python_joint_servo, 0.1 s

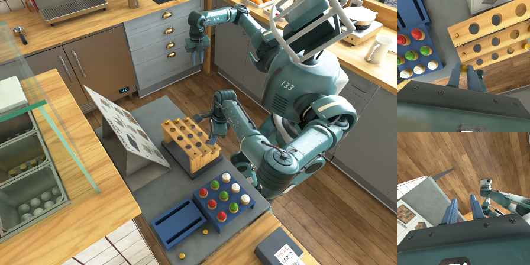R joints 112 88 -95 121 -81 104 -60, 332 -394 218, 1 0 -100, -100 -7 -1, 29. L joints 107 31 -97 120 93 -82 79, 387 71 187, 18 -3 -98, -16 -99 0, 17. Torso joints 416. Base. Camera 574 653 966, -14 -62 -77, -97 24 -1
right.servo_j([1.957, 1.544, -1.664, 2.110, -1.412, 1.807, -1.053])
right.gripper.move(0.029)
left.servo_j([1.861, 0.550, -1.698, 2.093, 1.617, -1.437, 1.379])
left.gripper.move(0.017)
torso.move(0.416)
base.move(0.000, 0.000, 0.000)

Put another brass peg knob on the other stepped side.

right.servo_j([1.960, 1.543, -1.662, 2.108, -1.409, 1.810, -1.053])
left.servo_j([1.855, 0.460, -1.723, 2.106, 1.596, -1.441, 1.664])
left.gripper.move(0.000)
torso.move(0.414)
